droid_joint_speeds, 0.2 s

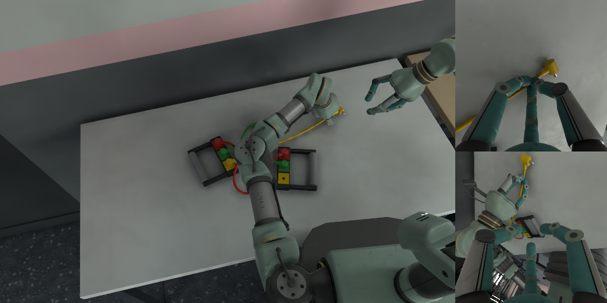R joints 98 40 -76 91 -97 97 3, 538 -118 200, 6 53 -85, -93 -29 -25, 35, tips 0 -26 146, 22 13 146, -22 13 147. L joints 80 10 -75 67 -128 87 -29, 642 -42 23, 22 -35 -91, 48 -77 42, 0, tips 0 6 147, 8 -3 148, -9 -4 148. Torso joints 298. Base. Camera -57 301 1044, 50 2 -86, -8 -99 -7

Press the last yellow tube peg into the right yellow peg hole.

[-0.05, -0.05, -0.02, -0.08, 0.03, 0.00, -0.07, 0.75, 0.000, 0.000, 0.000, 0.000, 0.000, 0.000, 0.000, 0.000, 0.000, 0.25, 0.14, 0.06, 0.06, 0.49, 0.24, -0.86, 1.00, 0.000, 0.000, 0.000, 0.000, 0.000, 0.000, 0.000, 0.000, 0.000, 0.000, 0.000, 0.000, 0.00]
